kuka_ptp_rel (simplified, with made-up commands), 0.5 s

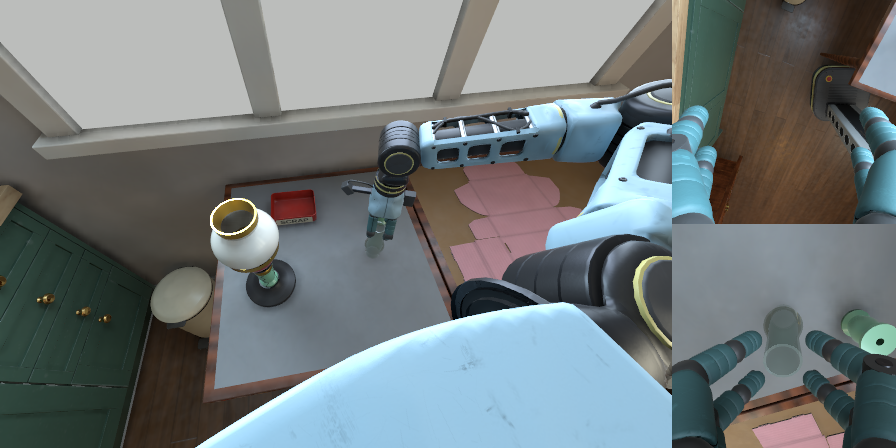R joints 108 76 -124 130 82 -74 93, 356 -278 131, 0 0 -100, 77 -63 0, 32, tips 19 -24 131, 19 24 131, -19 24 131, -19 -24 131. L joints 29 134 -13 102 -47 102 -90, 299 457 461, 0 0 -100, 0 -100 0, 112, tips 19 66 131, 19 -66 131, -19 -66 131, -19 66 131. Torso joints 757. Base. Head -28 56. Camera 115 -33 625, 49 -27 -83, -47 -88 0

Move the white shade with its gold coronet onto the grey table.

R: PTP_REL {A1 8.01, A2 -6.68, A3 12.56, A4 -0.53, A5 16.47, A6 -11.84, A7 5.08}
R: GRIP(111.7)
R: SET_thumb({thumb_x 0.0, thumb_y -34.6, thumb_z 0.3})
R: SET_index({index_x 0.0, index_y 35.7, index_z 0.6})
R: SET_middle({middle_x 0.0, middle_y 36.0, middle_z -0.1})
R: SET_ring({ring_x 0.0, ring_y -35.7, ring_z -0.1})
L: PTP_REL {A1 -0.23, A2 -0.04, A3 0.10, A4 -0.12, A5 -0.01, A6 -0.04, A7 0.00}
